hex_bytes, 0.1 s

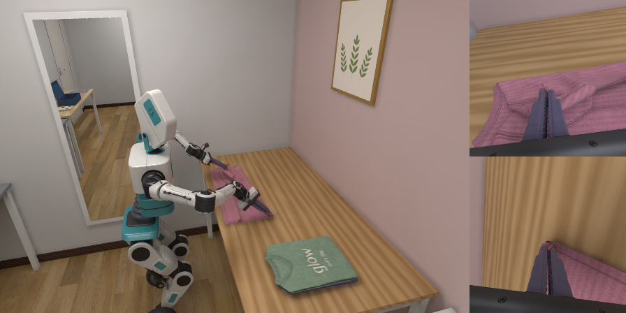R 149 1003 1389, 69 70 17, -68 71 -17, 4. L -100 944 1842, 80 57 19, 23 0 -97, 4. Base. Camera 1050, -1 43 90, 100 3 0

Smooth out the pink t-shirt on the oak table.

7FC8178018538077F7FD27827FB81A7F88197FCFC5800800800
